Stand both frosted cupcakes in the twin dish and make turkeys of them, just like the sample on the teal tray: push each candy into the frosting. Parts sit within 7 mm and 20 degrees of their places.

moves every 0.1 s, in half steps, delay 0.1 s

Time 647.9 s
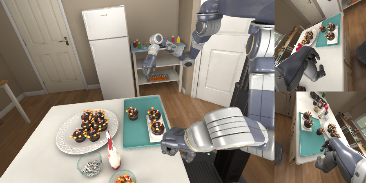C531 R510609468500600500446500416009t518530606i517565608m506543574r490540566l479539559e581601511 L521610324500600500562500422009t518470606i518435608m507457574r490460566l478461559e585606330

hold
hold
hold
hold
hold
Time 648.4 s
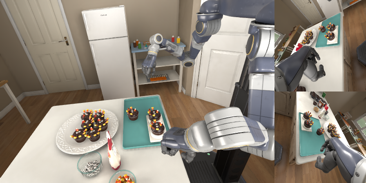C531 R510609468500600500446500416009t518530606i517565608m506543574r490540566l479539559e581601511 L521610324500600500562500422009t518470606i518435608m507457574r490460566l478461559e585606330

hold
hold
hold
hold
hold
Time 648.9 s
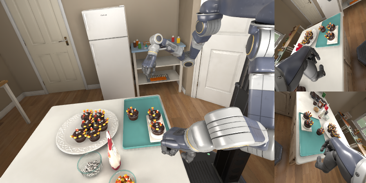C531 R510609468500600500446500416009t518530606i517565608m506543574r490540566l479539559e581601511 L521610324500600500562500422009t518470606i518435608m507457574r490460566l478461559e585606330

hold
hold
hold
hold
hold
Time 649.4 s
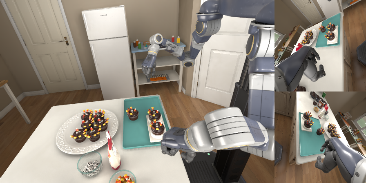C531 R510609468500600500446500416009t518530606i517565608m506543574r490540566l479539559e581601511 L521610324500600500562500422009t518470606i518435608m507457574r490460566l478461559e585606330

hold
hold
hold
hold
hold
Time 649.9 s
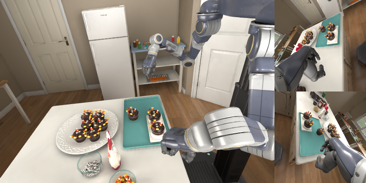C531 R510609468500600500446500416009t518530606i517565608m506543574r490540566l479539559e581601511 L521610324500600500562500422009t518470606i518435608m507457574r490460566l478461559e585606330

hold
hold
hold
hold
hold
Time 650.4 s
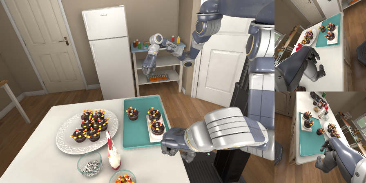C531 R510609468500600500446500416009t518530606i517565608m506543574r490540566l479539559e581601511 L521610324500600500562500422009t518470606i518435608m507457574r490460566l478461559e585606330

hold
hold
hold
hold
hold
hold
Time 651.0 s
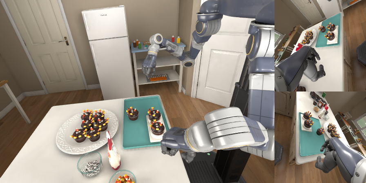C531 R510609468500600500446500416009t518530606i517565608m506543574r490540566l479539559e581601511 L521610324500600500562500422009t518470606i518435608m507457574r490460566l478461559e585606330

hold
hold
hold
hold
hold
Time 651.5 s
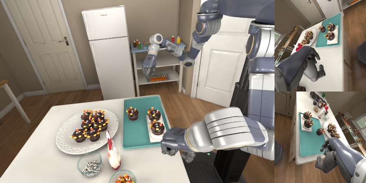C531 R510609468500600500446500416009t518530606i517565608m506543574r490540566l479539559e581601511 L521610324500600500562500422009t518470606i518435608m507457574r490460566l478461559e585606330

hold
hold
hold
hold
hold
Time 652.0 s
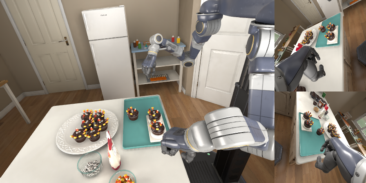C531 R510609468500600500446500416009t518530606i517565608m506543574r490540566l479539559e581601511 L521610324500600500562500422009t518470606i518435608m507457574r490460566l478461559e585606330

hold
hold
hold
hold
hold
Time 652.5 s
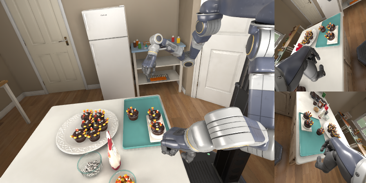C531 R510609468500600500446500416009t518530606i517565608m506543574r490540566l479539559e581601511 L521610324500600500562500422009t518470606i518435608m507457574r490460566l478461559e585606330

hold
hold
hold
hold
hold
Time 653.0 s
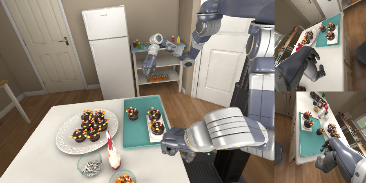C531 R510609468500600500446500416009t518530606i517565608m506543574r490540566l479539559e581601511 L521610324500600500562500422009t518470606i518435608m507457574r490460566l478461559e585606330

hold
hold
hold
hold
hold
hold
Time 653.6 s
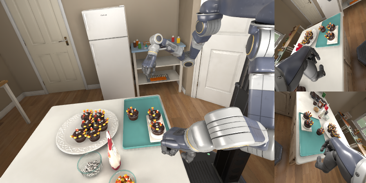C531 R510609468500600500446500416009t518530606i517565608m506543574r490540566l479539559e581601511 L521610324500600500562500422009t518470606i518435608m507457574r490460566l478461559e585606330

hold
hold
hold
hold
hold
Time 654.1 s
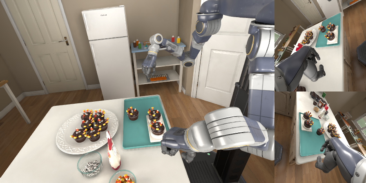C531 R510609468500600500446500416009t518530606i517565608m506543574r490540566l479539559e581601511 L521610324500600500562500422009t518470606i518435608m507457574r490460566l478461559e585606330

hold
hold
hold
hold
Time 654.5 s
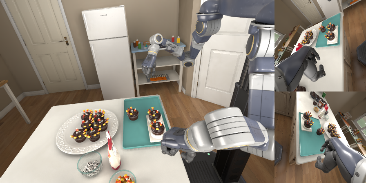C531 R510609468500600500446500416009t518530606i517565608m506543574r490540566l479539559e581601511 L521610324500600500562500422009t518470606i518435608m507457574r490460566l478461559e585606330

hold
hold
hold
hold
hold
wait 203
done
